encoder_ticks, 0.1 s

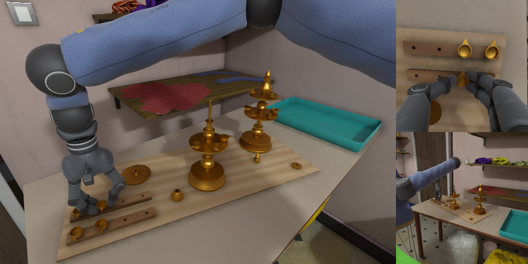R joints 107 5 -111 93 -69 16 98, 738 147 43, 0 0 -100, 18 98 0, 19, tips 0 -23 177, 15 19 179, -15 19 179. Torso joints 571. Camera 282 136 478, 73 -48 -49, -55 -84 2
3271,2103,783,3102,1258,2234,3162,19,0,-23,177,15,19,179,-15,19,179,571

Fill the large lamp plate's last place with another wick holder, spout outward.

3270,2104,783,3103,1260,2233,3162,4,0,-17,175,15,16,177,-15,17,177,571
